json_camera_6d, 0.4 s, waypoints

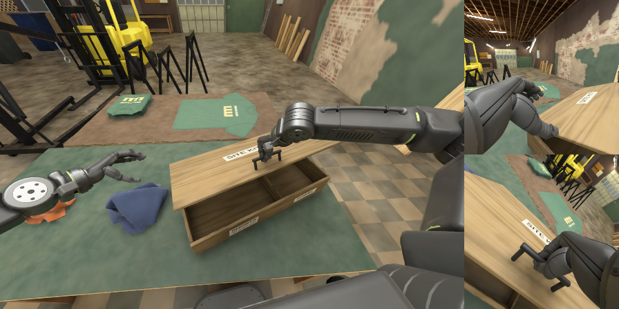R 112 15 535, 6 78 62, -43 -54 72, 0, tips 13 34 103, 18 41 105, 4 39 102, -10 38 102, -22 47 92. L -282 41 468, 71 26 65, 5 91 -41, 61, tips 13 -2 105, 18 -76 105, 3 -77 105, -10 -77 102, -24 -78 91. Base. Head -12 45. Camera 694, 0 -71 -71
{"right": {"position": [0.112, 0.015, 0.535], "rotation": [-0.899, 0.309, -0.309, -0.434, -0.538, 0.723], "gripper": 0.000, "thumb": [0.013, 0.034, 0.103], "index": [0.018, 0.041, 0.105], "middle": [0.004, 0.039, 0.102], "ring": [-0.010, 0.038, 0.102], "little": [-0.022, 0.047, 0.092]}, "left": {"position": [-0.282, 0.041, 0.468], "rotation": [0.699, -0.327, -0.636, 0.050, 0.909, -0.413], "gripper": 0.061, "thumb": [0.013, -0.002, 0.105], "index": [0.018, -0.076, 0.105], "middle": [0.003, -0.077, 0.105], "ring": [-0.010, -0.077, 0.102], "little": [-0.024, -0.078, 0.091]}, "base": [0.000, 0.000, 0.000], "head": [-0.208, 0.785]}

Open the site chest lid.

{"right": {"position": [0.102, -0.019, 0.527], "rotation": [-0.900, 0.311, -0.304, -0.428, -0.512, 0.745], "gripper": 0.000, "thumb": [0.017, 0.063, 0.087], "index": [0.015, 0.022, 0.094], "middle": [0.004, 0.037, 0.101], "ring": [-0.009, 0.035, 0.100], "little": [-0.021, 0.044, 0.091]}, "left": {"position": [-0.278, 0.035, 0.469], "rotation": [0.596, -0.310, -0.741, 0.092, 0.943, -0.320], "gripper": 0.062, "thumb": [0.013, -0.002, 0.104], "index": [0.018, -0.077, 0.106], "middle": [0.003, -0.077, 0.105], "ring": [-0.010, -0.077, 0.102], "little": [-0.024, -0.078, 0.091]}, "base": [0.000, 0.000, 0.000], "head": [-0.207, 0.785]}
